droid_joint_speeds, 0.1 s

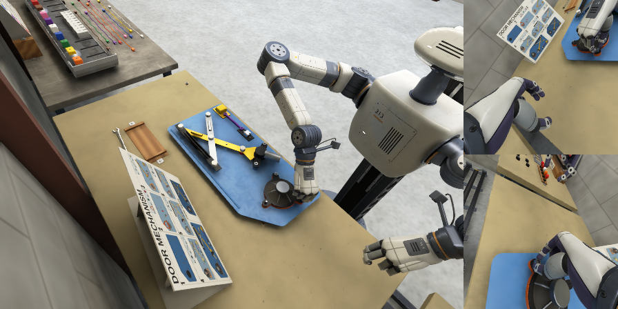R joints 105 30 -108 118 84 -39 21, 437 28 62, 0 0 -100, 33 94 0, 1, tips 16 35 125, 16 58 125, 7 45 63, -11 43 56, -22 42 51. L joints 58 87 -38 131 90 -71 21, 421 299 162, 0 -1 -100, -91 42 0, 47, tips 15 -16 124, 24 -78 125, 6 -78 125, -10 -41 66, -21 -39 60. Torso joints 617. Base. Camera 901 301 826, -32 -55 -77, -89 44 6

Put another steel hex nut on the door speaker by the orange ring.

[0.00, -0.01, 0.00, 0.00, -0.01, -0.01, 0.02, 1.00, 0.000, 0.000, 0.000, 0.000, 0.000, 0.000, 0.000, 0.000, 0.000, 0.000, 0.000, 0.000, 0.000, 0.000, 0.000, -0.01, 0.02, 0.00, 0.00, 0.01, 0.02, -0.02, 0.52, 0.000, 0.000, 0.000, 0.000, 0.000, 0.000, 0.000, 0.000, 0.000, 0.000, 0.000, 0.000, 0.000, 0.000, 0.000, 0.000, 0.000, 0.000, 0.00]
